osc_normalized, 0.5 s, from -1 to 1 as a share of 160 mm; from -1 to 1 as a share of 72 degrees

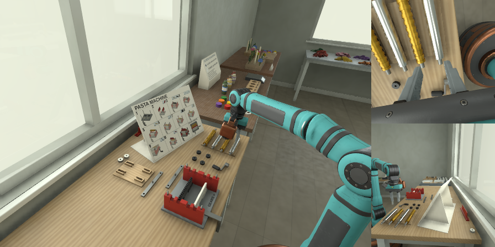R 493 -362 113, 0 0 -100, -100 2 0, 39. Base. Camera 358 576 740, 34 -78 -53, -90 -43 6

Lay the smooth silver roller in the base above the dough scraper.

[-0.056, -0.256, -0.274, 0.003, 0.003, -0.006, 0.29, 0.000, 0.000, 0.000]
